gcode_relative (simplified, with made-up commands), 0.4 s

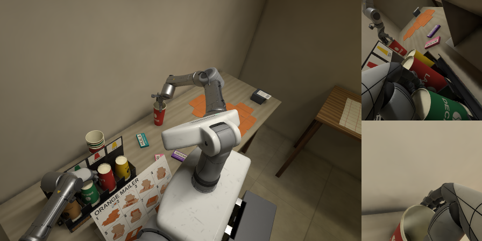R 612 -685 172, 6 5 -100, 62 -79 0, 88, tips 10 0 134, 25 104 135, 6 104 135, -12 105 131. L 575 7 152, 15 -6 -99, 14 99 -4, 60, tips 12 -10 134, 27 -86 135, 7 -86 136, -11 -45 62. Base. Camera 17 325 1164, 28 -67 -69, -87 -48 12

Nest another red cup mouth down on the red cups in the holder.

T1 G91 G1 X0.2 Y0.2 Z-0.7 A0.0 B0.0 C0.0 S70.7
T1 M100 (thumb) -0.1 6.3 0.7
T1 M100 (index) 0.4 -0.1 0.9
T1 M100 (middle) 0.2 0.8 0.1
T1 M100 (ring) 0.1 -3.1 0.0
T2 G91 G1 X0.1 Y-0.1 Z12.7 A0.0 B0.0 C0.0 S70.9
T2 M100 (thumb) -1.3 6.9 0.0
T2 M100 (index) 0.2 -8.0 0.1
T2 M100 (middle) 0.0 -7.8 0.1
T2 M100 (ring) 0.0 0.2 1.4
